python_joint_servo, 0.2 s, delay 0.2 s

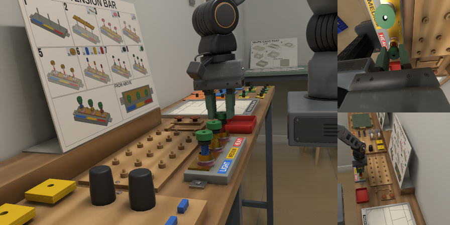R joints -47 20 122 3 38 136, 309 280 71, -3 2 -100, 100 -1 -3, 26. Torso joints 483. Camera 182 906 202, 36 -91 -19, -93 -35 -8
arm.servo_j([-0.828, 0.342, 2.134, 0.052, 0.669, 2.367])
arm.gripper.move(0.026)
torso.move(0.483)

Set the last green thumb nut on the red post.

arm.servo_j([-0.825, 0.345, 2.134, 0.063, 0.670, 2.723])
arm.gripper.move(0.041)
